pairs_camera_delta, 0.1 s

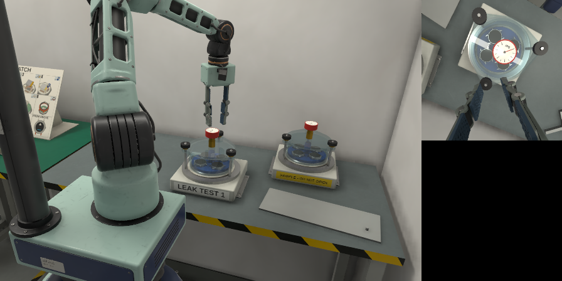R 18 -74 1100, -3 91 41, -91 14 -38, 40. Base. Camera 1437, 3 -91 -41

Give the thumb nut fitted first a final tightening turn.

position x=+9 y=+16 z=+17 rotation rx=+0.5 ry=-7.3 rz=-3.7 | base forward=+0 left=+0 turn_left=+0.0
